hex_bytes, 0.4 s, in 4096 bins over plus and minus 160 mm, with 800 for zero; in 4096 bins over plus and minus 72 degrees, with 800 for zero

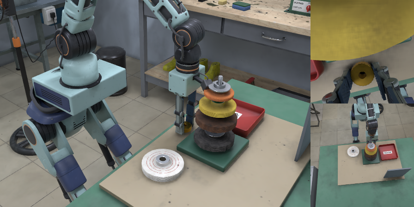R 88 591 843, 1 100 0, -63 1 -78, 40. Base. Camera 630, 0 53 85, 100 0 0

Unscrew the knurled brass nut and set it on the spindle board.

80080080080080080093D800800800
